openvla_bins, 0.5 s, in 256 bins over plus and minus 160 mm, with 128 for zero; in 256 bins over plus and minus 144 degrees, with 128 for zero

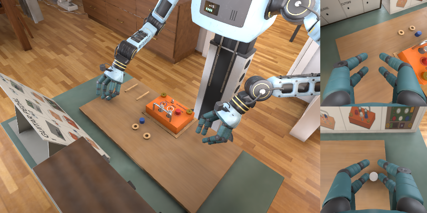R -249 -52 904, -49 85 16, -73 -51 46, 16, tips 18 -16 131, 19 16 131, -19 17 131, -19 -18 131. L 152 98 684, -63 69 35, -38 -67 64, 24, tips 19 20 131, 19 -21 131, -19 -20 131, -19 20 131. Base. Camera 665, 5 -71 -71

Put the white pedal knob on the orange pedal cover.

168 98 84 128 125 125 37 128 128 128 128 128 128 128 127 128 128 129 129 128 128 128 128 128 128 55 128 128 128 128 128 128 128 128 128 128 128 128 128 128 128
